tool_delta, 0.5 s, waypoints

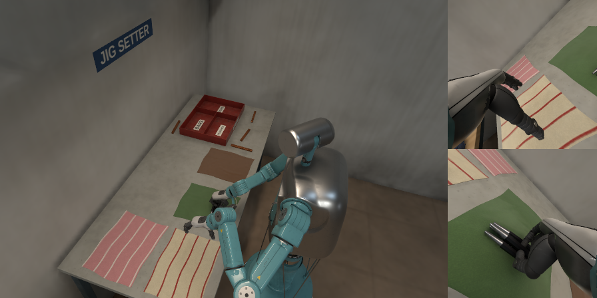R 50 1281 981, 0 100 0, -92 0 38, 3, tips 17 34 107, 18 57 108, 6 45 62. L -32 1129 719, 0 100 0, 95 0 -31, 96, tips 15 12 123, 21 -106 124, 4 -106 125. Base. Camera 1292, 4 66 75, 100 -6 0

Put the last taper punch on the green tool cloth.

R500500500500500500503t500498500i500502500m500499501 L500500501500500501500 B500500500
